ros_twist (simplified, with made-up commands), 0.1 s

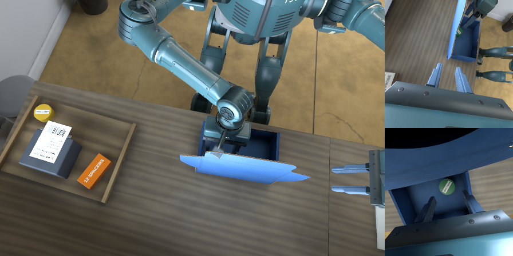R 533 -49 112, 20 0 -98, 3 -100 0, 64. L 584 220 223, -2 -57 -82, -100 -1 4, 32. Base. Camera 758 -103 828, -35 -5 -93, -19 98 2

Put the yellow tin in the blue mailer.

right_twist: {linear: {x: -0.077, y: -0.214, z: 0.016}, angular: {x: -0.01, y: -0.02, z: -0.42}}
right_gripper: {position: 0.064}
left_twist: {linear: {x: 0.000, y: 0.000, z: 0.000}, angular: {x: 0.00, y: 0.00, z: 0.00}}
left_gripper: {position: 0.032}
cmd_vel: {linear: {x: 0.000, y: 0.000}, angular: {z: 0.00}}
